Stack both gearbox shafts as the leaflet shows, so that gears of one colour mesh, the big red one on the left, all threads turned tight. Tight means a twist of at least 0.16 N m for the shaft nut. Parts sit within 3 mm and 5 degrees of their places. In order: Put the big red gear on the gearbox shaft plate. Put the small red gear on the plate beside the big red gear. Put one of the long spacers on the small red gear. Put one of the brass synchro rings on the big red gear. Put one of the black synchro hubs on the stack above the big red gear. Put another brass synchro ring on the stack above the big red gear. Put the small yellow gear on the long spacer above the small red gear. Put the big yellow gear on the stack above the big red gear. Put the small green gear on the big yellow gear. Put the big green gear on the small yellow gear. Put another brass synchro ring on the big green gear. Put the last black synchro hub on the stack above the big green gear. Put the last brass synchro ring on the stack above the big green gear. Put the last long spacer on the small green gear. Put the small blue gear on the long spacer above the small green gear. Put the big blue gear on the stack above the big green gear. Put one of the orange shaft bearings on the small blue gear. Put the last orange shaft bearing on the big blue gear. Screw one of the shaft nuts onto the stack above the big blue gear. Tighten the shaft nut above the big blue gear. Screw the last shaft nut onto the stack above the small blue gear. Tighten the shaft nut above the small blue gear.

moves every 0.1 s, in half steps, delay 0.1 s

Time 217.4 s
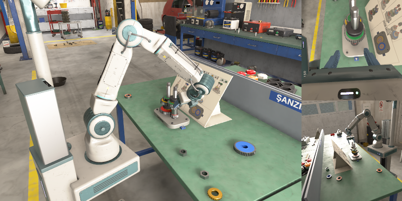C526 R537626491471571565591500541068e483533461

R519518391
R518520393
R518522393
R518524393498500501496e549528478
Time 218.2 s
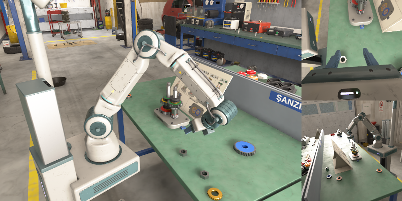C526 R544635446471571564591500541064e501544449

R519526395
R518524393500498500500
R518526393
R518526393500500500500
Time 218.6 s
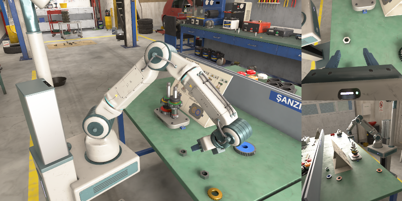C526 R548640424470571564591500542064e511553438

R516526394
R517526396
R519526400
R517524407
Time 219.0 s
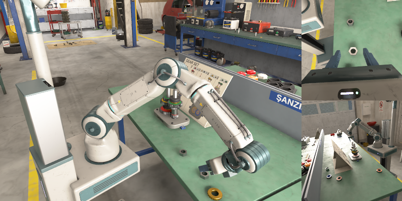C526 R552645402470571564591500542064e518565424

R513520426
R508514450
R505506476
hold
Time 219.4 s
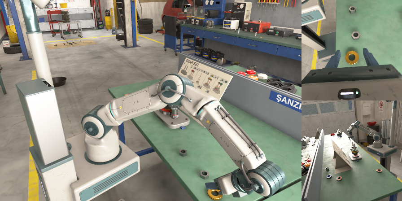C526 R554648390470571564591500542064e520573416

hold
hold
R497516503
R494534507
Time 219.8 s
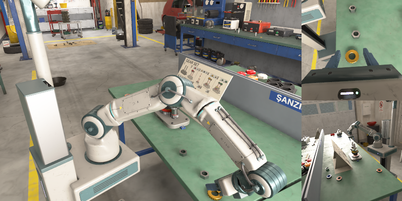C526 R554649391471571564591500542064e520573416

R494546507
R497546503e514522502
R498538501
R500524500
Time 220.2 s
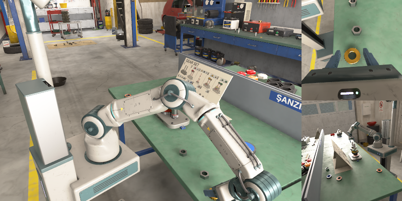C526 R553658392470571564591500542064e523577416

R500510500
hold
hold
R498500501500500500475
hold
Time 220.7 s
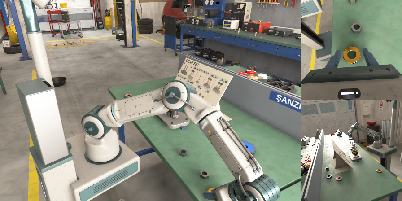C526 R553659392471571564591500542064e523578416

R500500500
hold
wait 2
R500480504
R497460512
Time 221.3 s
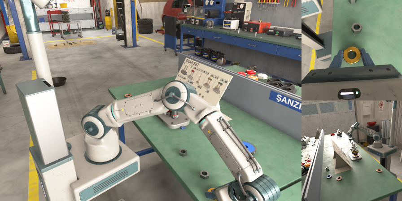C526 R553659392470571564591500541050e523577416

R492440536
R488430560
R488426580
R485430588
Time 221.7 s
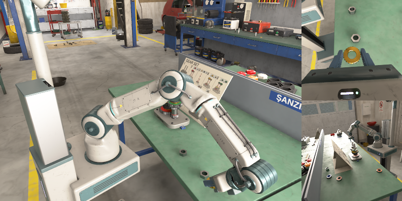C526 R551647401471571564591500541050e518564425

R484436591
R482440591
R483442593
R482444596
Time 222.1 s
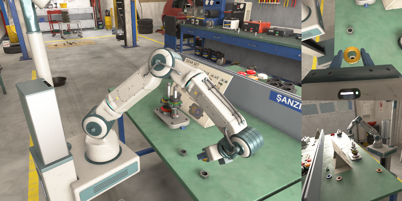C526 R548634419471571564591500541050e508550438

R482446598
R482446598
R482450598
R481452600
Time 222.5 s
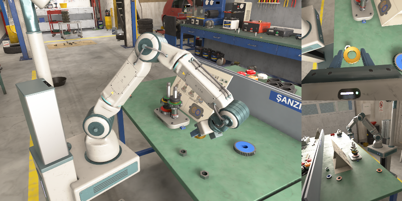C526 R544623440471571564591500541050e496540447

R482454602
R482456602
R482458602
R480460603
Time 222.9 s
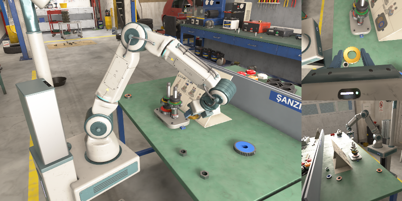C526 R540614461470571564591500542050e483533453

R480464603
R481468605
R482470607
R480474607
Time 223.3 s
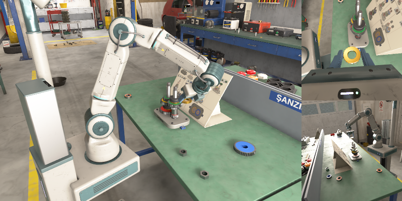C526 R536607482470571564591500542050e473529456

R478478608
R480484607
R481492605
R482500598
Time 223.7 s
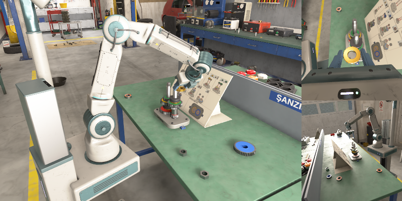C526 R532603505470571564591501542050e469528459

R486504576
R492506550
R495504524
hold
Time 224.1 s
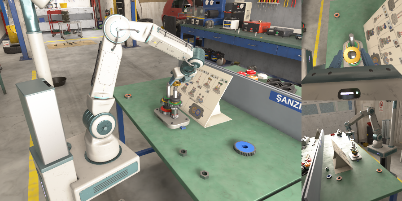C526 R529604519470571564591500542050e468528462

hold
hold
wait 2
R500510500
R499522503
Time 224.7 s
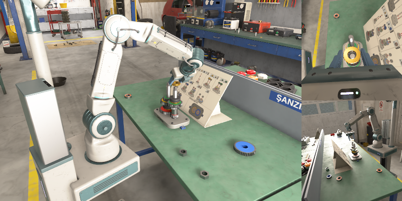C526 R529604519470571564591500542050e469528462

R499528503
R500528500
R500530500
R500532500
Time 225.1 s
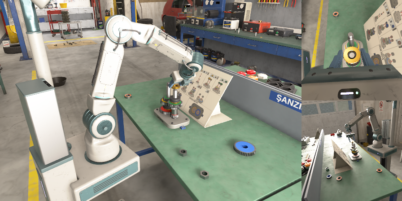C526 R529610520470571564591500542050e471529463

R500536500
R499540498
R500538500
R500532500
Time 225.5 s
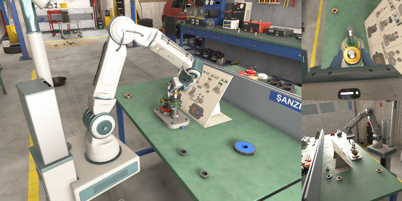C526 R529618520470571564591500542050e474531465

R499524498e508506512
R501516497e503504512
R500506500
hold
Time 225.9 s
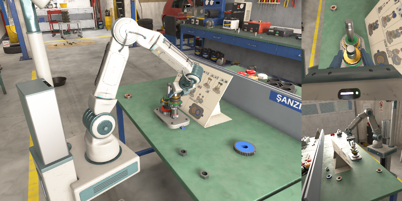C526 R529623520470571564591500542050e475532467

hold
R500498500500500500510
R500498500500500500509
hold
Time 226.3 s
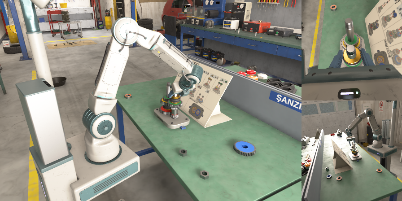C526 R529622520470571564591500542059e475532467

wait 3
R500496500
R500486500e499486498
R500472500e500470500
R502460499e500458500
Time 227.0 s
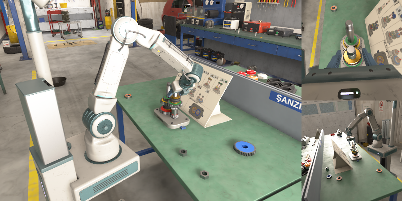C526 R529619520470571564591500542059e475529467

R500450500e497454497
R500446500e494454496
R500450500e495456498
R500460500e500458500
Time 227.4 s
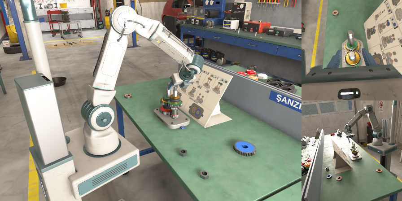C526 R529609520470571564591500542059e474520467

R500458500e500456500
R500458500e500456500
R500458500e500456500
R500460500e500456500
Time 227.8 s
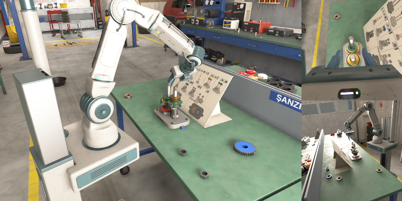C526 R529600520470571564591500542059e475511467

R500456500e498456501
R500456500e498456501
R500460500e500456500
R500470500e506460504
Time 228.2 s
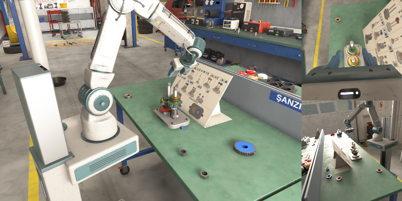C526 R529591520470571564591500542059e475502467

Re505474502
R500496500
hold
hold
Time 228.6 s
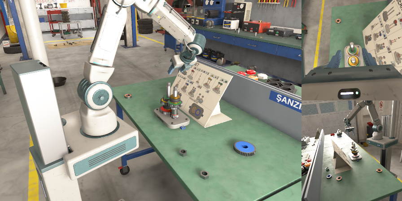C526 R529590520470571564591500542059e476499467

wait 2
B500500502
B500500508
B500500517
B500500526
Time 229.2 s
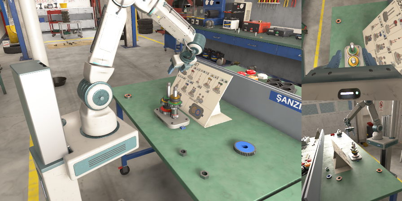C526 R528589521470571564590500543059e475499468

B500500534
B500500541
R498500501 B500500547
B500500553
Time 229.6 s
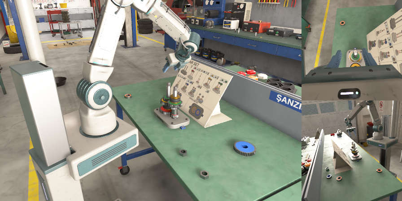C526 R520589530463571561586500552059e472499472

B500500560
B500500566
B500500571
R499500503 B500500575
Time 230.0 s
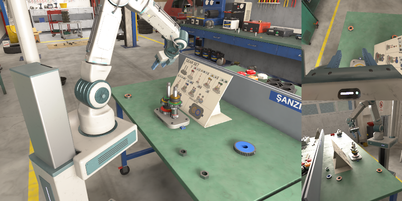C526 R502590544453571553575500566059e465499479

B500500580
B500500584
B500500586
B500500588
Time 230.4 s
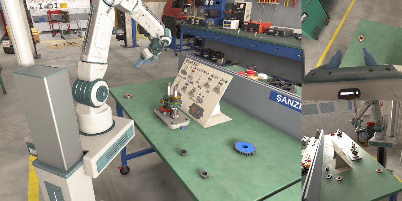C526 R477590557442571541558500581059e455499485

B500500589
B500500590
B500500589
B500500588
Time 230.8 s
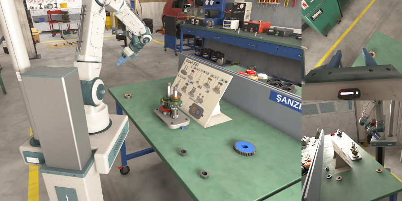C526 R446590565434571525536500593059e443499490

B500500586
B500500584
B500500580
B500500576
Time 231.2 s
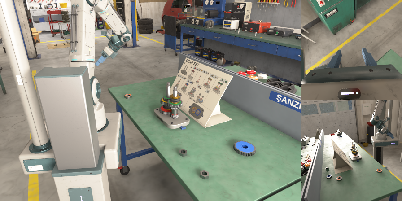C526 R415590564430571509513500599059e430499491

B500500571
B500500567
R502498499 B500500561
B500500554
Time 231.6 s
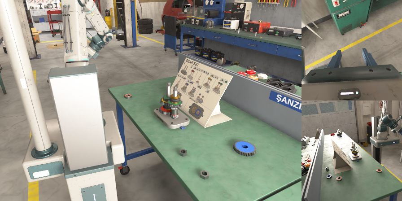C526 R390590558429571494492500600059e420499489

B500500547
B500500540
B500500533
B500500525
